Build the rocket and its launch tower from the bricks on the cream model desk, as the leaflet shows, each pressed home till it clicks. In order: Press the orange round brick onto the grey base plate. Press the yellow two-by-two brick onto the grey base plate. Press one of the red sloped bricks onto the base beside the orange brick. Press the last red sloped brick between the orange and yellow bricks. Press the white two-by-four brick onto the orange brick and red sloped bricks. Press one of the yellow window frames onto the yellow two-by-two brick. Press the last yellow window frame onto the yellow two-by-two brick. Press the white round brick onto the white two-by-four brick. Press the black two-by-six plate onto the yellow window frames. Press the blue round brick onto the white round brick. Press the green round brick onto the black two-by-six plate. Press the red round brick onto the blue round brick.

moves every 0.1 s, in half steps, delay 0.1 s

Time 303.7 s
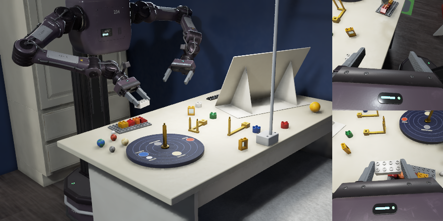C518 R473629670565557450439500421062e354571673 L508624740456557431416500554110e524555858

R449516494498534499500
R457520497498530499500e531508492
R466524497499522502500
R481514497499512502500
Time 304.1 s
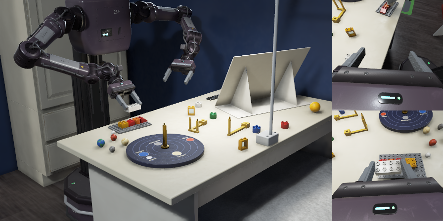C518 R463633669552557437422500437062e357573672 L508624740456557431416500554110e524555857

R493504500
hold
hold
R509500489
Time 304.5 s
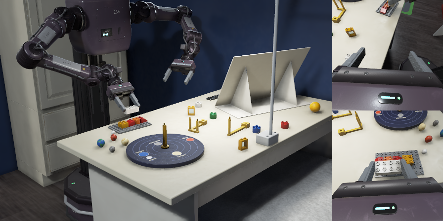C518 R461634669549558435420500440062e360573671 L508624740456557431416500554110e524555857

R519504474501502498500
R518506471
R516508475
R512510481
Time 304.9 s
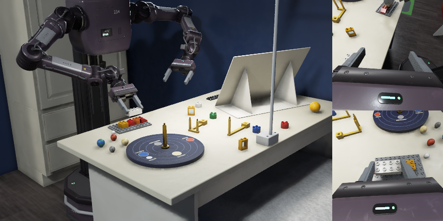C518 R465635663549558434420500441062e358575673 L509624740456557431416500554110e524555858

R508512488
R503510495
R500508500
R497508501
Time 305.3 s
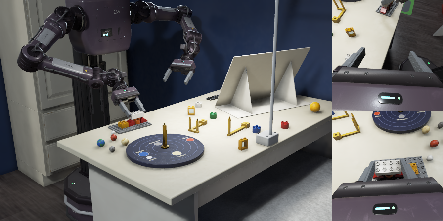C518 R467638661549558435420500440062e359577673 L508624740456557431416500554110e524555858

R497508501
R495514504
R494524506
R493532507
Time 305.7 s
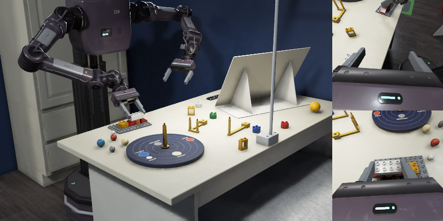C518 R467639661549556434420501441062e360577673 L508624740456557431416500554110e524555858

R490534508
R490534508
R490532508
R494518506506500506500
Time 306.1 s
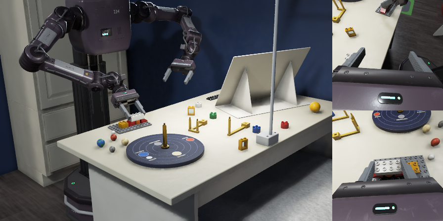C518 R467640661550555433419501441062e361577673 L508624740456557431416500554110e524556857

R496504502
R498502503
hold
R496502502
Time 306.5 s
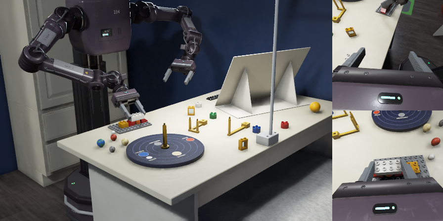C518 R467640661549557434419501441062e360578673 L509624739456557431416500554110e524556857

hold
hold
R496502502501500503514
hold
hold
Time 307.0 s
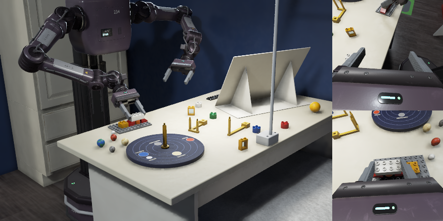C518 R467640660549557434419501441062e360578673 L509624740456557431416500554110e524555858

hold
hold
R498500503500500500500
hold
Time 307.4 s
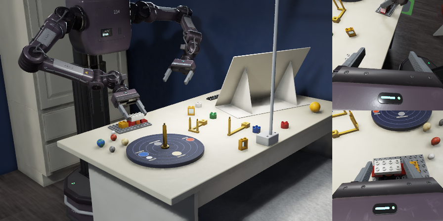C518 R467640661548558434419500441076e360578673 L508624740456557431416500554110e524555858

R499498502
hold
hold
R497482501500500500475 L527494498
R500462500 L558490494
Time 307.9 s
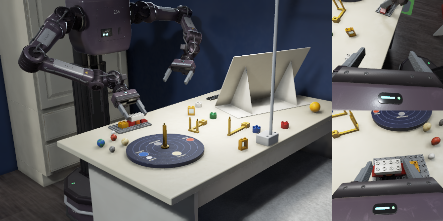C518 R467640661549558435419500441076e360578673 L508624740456557431416500554110e524555858

R505446492 L582488490
R512438477502502501500 L595490489
R523448456503504502500 L593492488
R532466438505504503500 L587496489
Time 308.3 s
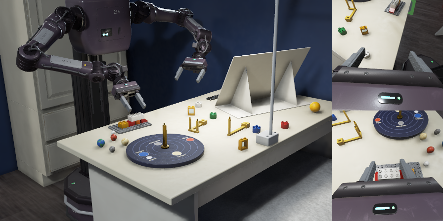C518 R469629658548558434419500441052e356577674 L526622738456557431416500554110e526560853

R537480424507504504500 L590502489
R540486414506506506500 L595508489
R540492419506506506500 L587508489
R536498433505504503500 L575508491
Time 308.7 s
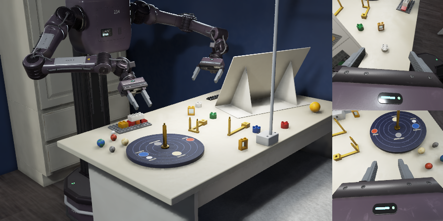C518 R477624642543563435417500445051e364587678 L547623735455557431416500554110e531566842

R522500457 L548504495
R507498485500502500500 L516500501
hold
R494496501500500500500 L496498502
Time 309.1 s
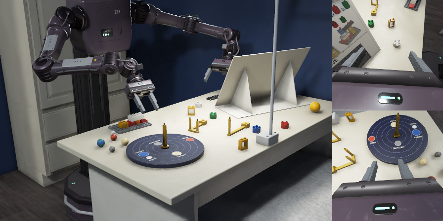C518 R483625632540565436415500447051e372589677 L558624733455557431416500554110e534566832

hold
hold
hold
hold
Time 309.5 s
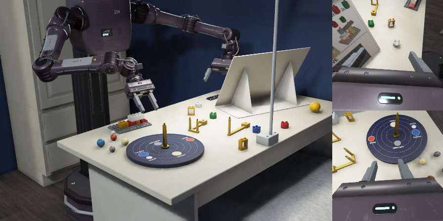C518 R483625632540565436415500447051e372589677 L558624734456557431416500554110e534566832

hold
L496498502
hold
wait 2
B503498503
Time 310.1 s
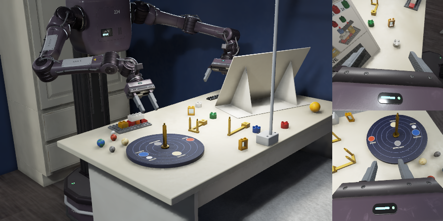C518 R483625632540565436415500447051e372589677 L558624734456557431416500554110e534566832

B511494511
R497500498 B521489523
B531484533
B539480540
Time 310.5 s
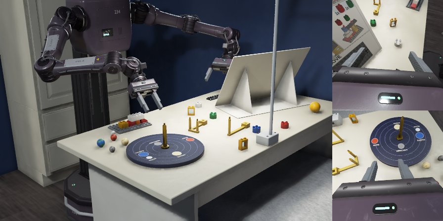C518 R491624629543565438418500442051e382589666 L562624735459557429413500550110e533566830

B543478544
B545478547
L495496503 B543479546
B540480542
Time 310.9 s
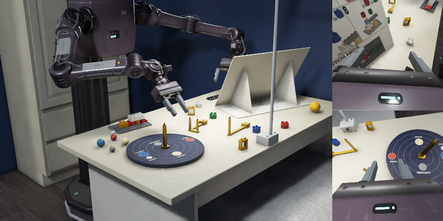C518 R516625621550566444426500433051e400589648 L573624734468557425408500539110e533566828

B533483535
B525488526
B514493515
hold
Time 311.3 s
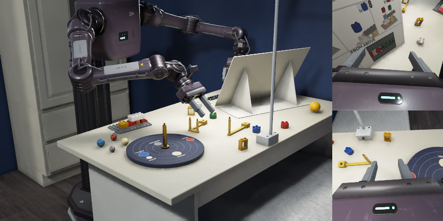C518 R539625617556566450434500425051e420589631 L583624736476558422404500529110e532566825

hold
hold
hold
hold
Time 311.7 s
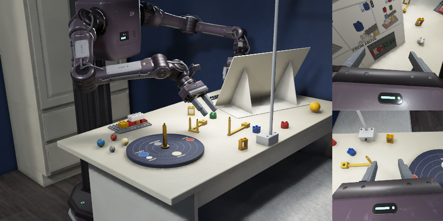C518 R540624618557565450434500425051e421589630 L583623738477557421404500528110e532566825

hold
hold
hold
hold
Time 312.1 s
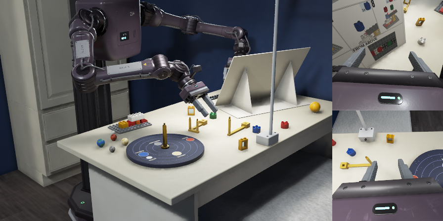C518 R541625618557565450434500425051e422589630 L584624737477557421404500528110e533566825

hold
hold
R497498500e507508502 L497496500e503506495
R497496500e508518503 Le503512497
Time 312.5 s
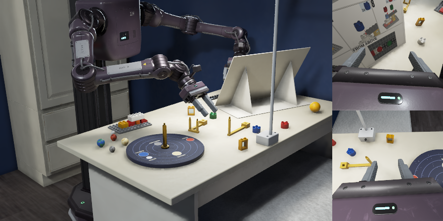C518 R540625618557565450434500425051e422590630 L584624737477557421404500528110e532567825

Re510528505 Le503516500
Re511536506 Le503520500
Re515542508 Le504526499
Re517542507 Le504526499
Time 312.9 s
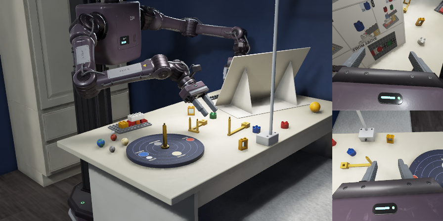C518 R540624618557565450434500425051e423595631 L584624737477557421404500528110e532570826

Re518540508 L496498498e504524499
Re516534510 Le503522497
R497500500e514526507 Le505518496
Re510516505
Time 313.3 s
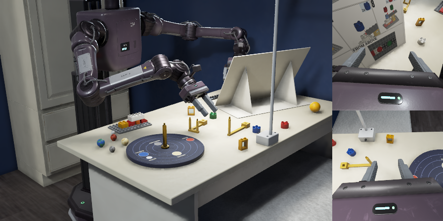C518 R540625618557565450434500425051e426605633 L584624737477557421404500528110e532576827

hold
hold
hold
R517486480501502502500
R537476457503504503500 L497500500
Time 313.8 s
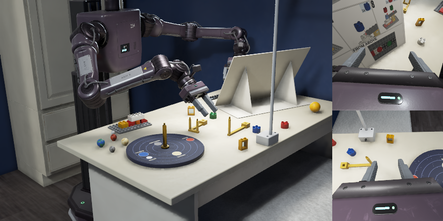C518 R541624617557566450434500425051e429605633 L584624737477557421404500528110e532576827

R555476441504504505500
R563486432507506505500
R566508429507506505500
R561530433504506505500
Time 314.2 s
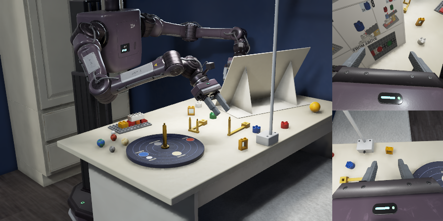C518 R552621605553569450431500427051e440600634 L584624737477557421404500528110e532576827

R545544448503504503500
R526548466501502502500
R510532484
hold
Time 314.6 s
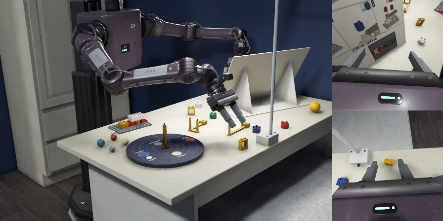C518 R563630594549572451429499429051e450593635 L584624737477557421404500528110e532576827

hold
hold
hold
hold
R497500500
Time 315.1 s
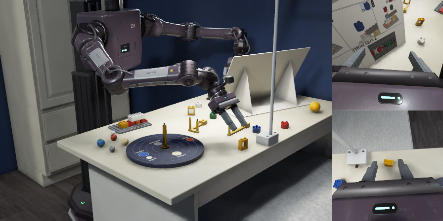C518 R563631594549572451429499429051e450593635 L584624737477557421404500528110e532576827

R497502500
hold
hold
hold
R500502494499508496500
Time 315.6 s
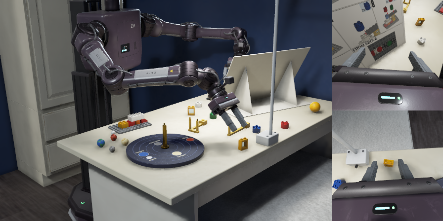C518 R564631594549572451429499429051e450593635 L584624737477557421404500528110e532576827

R508506488495516494500
R511514482491522492500
R511518482492524491500
R507526486493518492500
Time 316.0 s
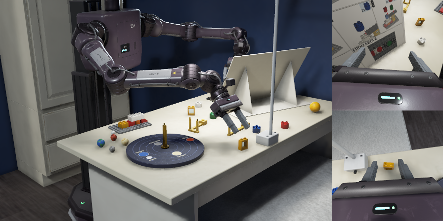C518 R565633591546568443422500437051e452593636 L584624737477557421404500528110e532576827

R502532490493510495500
R498532494
R497524500
R496514501
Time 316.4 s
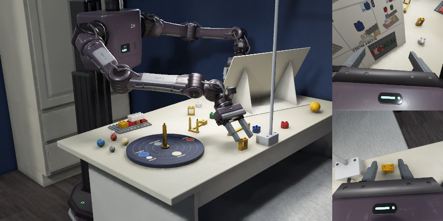C518 R567640589543564436417500445051e455593638 L584624737477557421404500528110e532576827

hold
hold
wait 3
R497496500
hold
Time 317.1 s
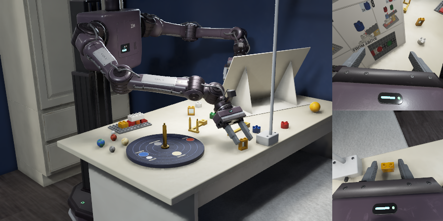C518 R567642589543564436417500445051e455594639 L584624737477557421404500528110e532576827

hold
hold
R497498500500502500460
R497498500500502500460
R496498501502500499460
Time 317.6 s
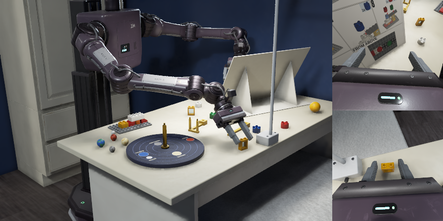C518 R567642589542564436416500445051e455594639 L584624737477557421404500528110e532576827

hold
R497500500500500500460
R497498500500500500469
hold
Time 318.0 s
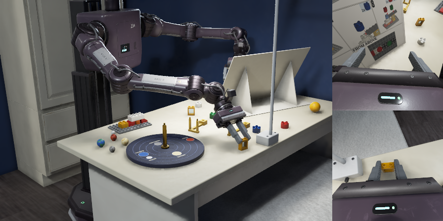C518 R567642589542564436416501445031e455594639 L584624737477557421404500528110e532576827

hold
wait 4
R497482500
R494462502
R485446513
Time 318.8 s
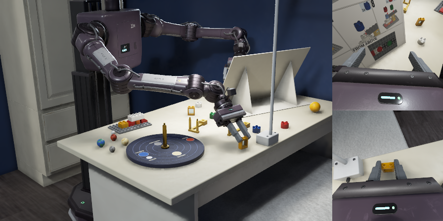C518 R567639589542564436416501445030e455594638 L584624737477557421404500528110e532576827

R473440526
R454446545e462526490
R441456560
R439472558498500501500
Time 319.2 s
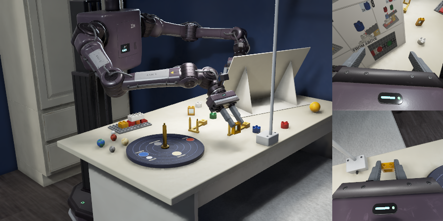C518 R558627599543564436417501445030e445598635 L584624737477557421404500528110e532576827

R450482546
R470494526
hold
hold
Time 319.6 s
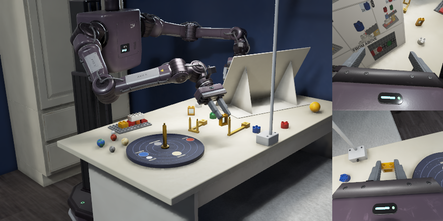C518 R551624605542564436417500445030e440602635 L584624737477557421404500528110e532576827

hold
hold
hold
B497502497
B488507487
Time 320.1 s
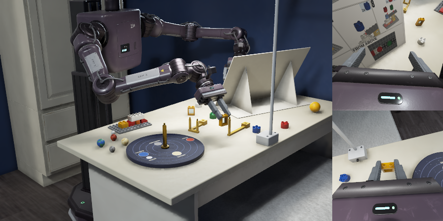C518 R551625605542564436416500445030e440602636 L584624737477557421404500528110e532576827

B475514473
B463522460
B455527452
B451529448
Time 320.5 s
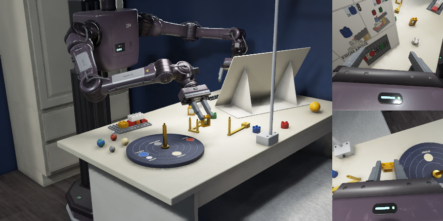C518 R530625606536564432412500453030e426602644 L575624735470557424407500537110e532576830

B452529448
B456527452
B464522459
B474516470
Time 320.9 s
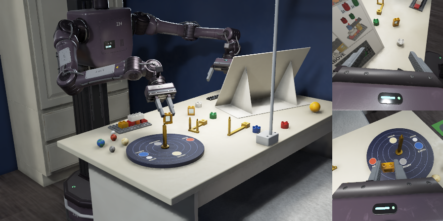C518 R497624614525564427406500467030e399602668 L561624734458557429414500551110e533576833

B486508484
hold
hold
hold
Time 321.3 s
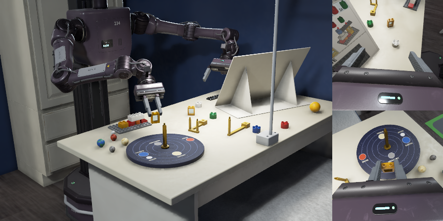C518 R488625617522564427404500471030e390602678 L557624734455557431416500554110e534576834

R497494505
hold
hold
hold
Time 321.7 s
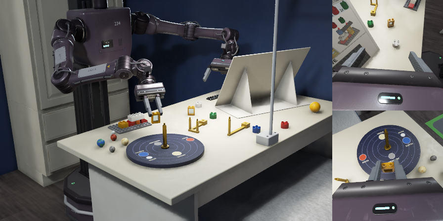C518 R488624617522564426404500471030e391602677 L557624734456557431416500554110e534576835

hold
hold
hold
R477490521500496500500
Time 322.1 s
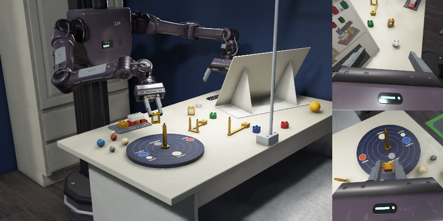C518 R488624617522564426404500471030e391602677 L557624734455557431416500554110e534576835

R457482542500490500500
R442480558500486500500
R433482569500484500500
R428488573500482500500
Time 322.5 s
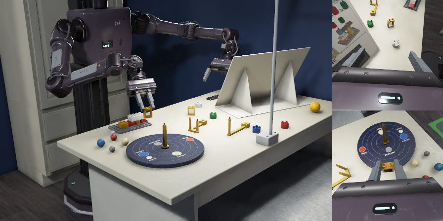C518 R479621627528564429407500463030e383608681 L557624734455557431416500554110e534576835

R426494572500482500500
R426502572500484500500
R426512572500484500500
R427524570502484501500e414518557
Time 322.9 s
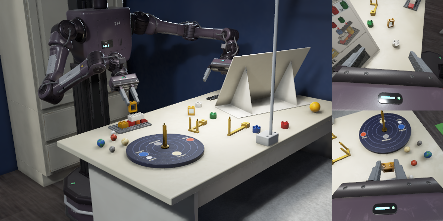C518 R462621645539563433414501450030e365621698 L557624734455557431416500554110e534576835

R430532567502484501500e387480533
R444538555500486500500e372432493
R461538539500490500500e388408467
R479526522500494500500e438434478
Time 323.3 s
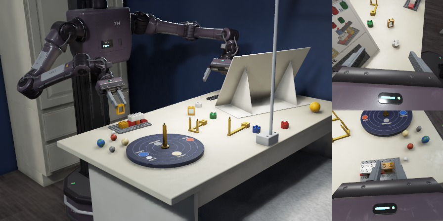C518 R450628656545564437419500442030e345614701 L557624734455557431416500554110e534576834

Re484478492
hold
hold
hold
